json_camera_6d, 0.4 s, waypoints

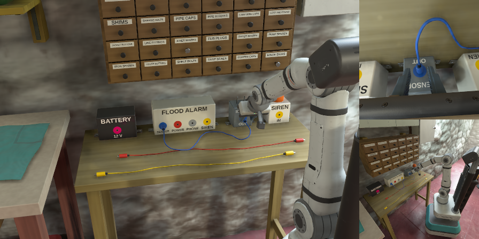R 266 -7 1435, -10 37 93, -99 10 -14, 32. Base. Camera 694, -3 -90 -44
{"arm": {"position": [0.266, -0.007, 1.435], "rotation": [0.140, 0.926, -0.351, -0.985, 0.095, -0.143], "gripper": 0.032}, "base": [0.000, 0.000, 0.000]}

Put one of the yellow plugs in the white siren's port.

{"arm": {"position": [0.299, -0.008, 1.367], "rotation": [-0.203, 0.898, -0.390, -0.968, -0.123, 0.221], "gripper": 0.032}, "base": [0.000, 0.000, 0.000]}
